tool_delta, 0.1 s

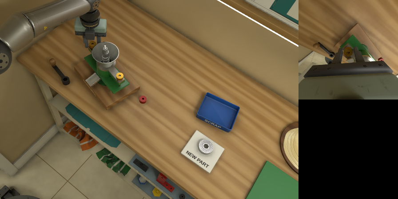R -134 907 744, 0 100 0, 100 0 1, 36. Base. Camera 1052, 8 87 49, 100 -10 0

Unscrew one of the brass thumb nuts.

R500500499500500555500 B500500500
